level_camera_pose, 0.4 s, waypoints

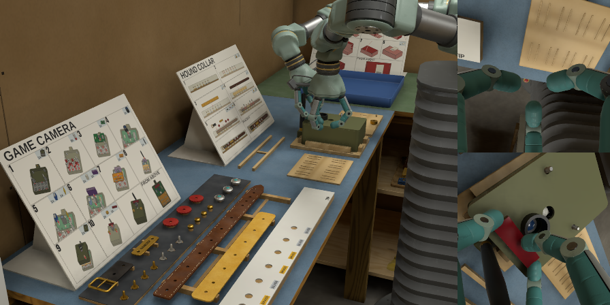R 278 551 1678, 46 87 -19, 6 -25 -97, 46, tips 0 -43 146, -5 -3 139, -38 22 146. L 251 511 1405, 1 100 1, -33 0 94, 29, tips 0 23 133, 20 -11 133, -19 -11 133. Base. Camera 663, 0 38 92, 100 0 0
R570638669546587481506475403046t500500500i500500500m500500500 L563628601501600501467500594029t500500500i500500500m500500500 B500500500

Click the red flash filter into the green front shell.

R570639669546586479504475403030t500511498i501501499m509487497 L563628601500600500466500594030t500501500i499499500
